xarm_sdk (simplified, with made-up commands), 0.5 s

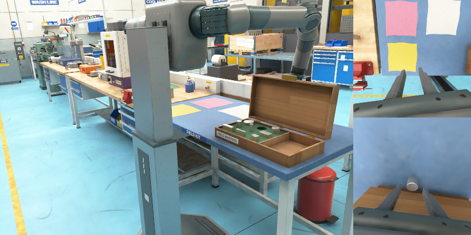R 555 -203 91, -44 0 -90, 1 -100 0, 67. L 360 440 368, 0 0 -100, 15 -99 0, 41. Base. Camera -699 -1171 566, 50 81 -30, 84 -53 -5
right.set_servo_cartesian([554.6, -202.8, 90.6, 180.0, 26.1, 0.3])
right.set_gripper_position(448)
left.set_servo_cartesian([360.2, 439.9, 367.6, -179.9, 0.2, 8.5])
left.set_gripper_position(269)
base.move(0.0, 0.0, 0.0)

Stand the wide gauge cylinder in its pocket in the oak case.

right.set_servo_cartesian([546.4, -202.7, 77.0, 180.0, 26.1, 0.3])
left.set_servo_cartesian([360.2, 439.8, 367.9, -179.9, 0.2, 8.5])
base.move(0.1, 0.0, 0.0)
